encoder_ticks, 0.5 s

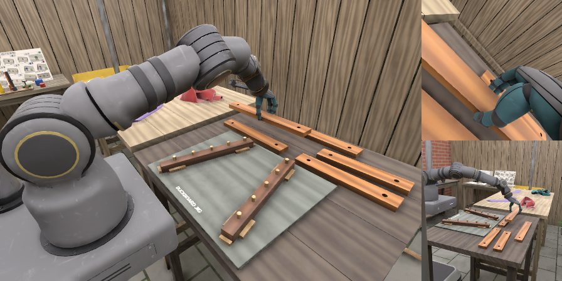R joints 11 70 53 61 97 -44 -127, 677 150 74, 0 0 -100, 100 1 0, 40, tips 13 12 104, 18 64 105, 3 65 105. Torso joints 533. Base. Camera 81 -361 419, 49 72 -50, 80 -59 -6
2170,2844,2646,2738,3149,1552,606,40,13,12,104,18,64,105,3,65,105,533,0,0,2048

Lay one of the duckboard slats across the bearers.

2414,2573,2664,3247,3035,1656,890,25,14,23,102,17,58,104,3,60,104,532,0,0,2048
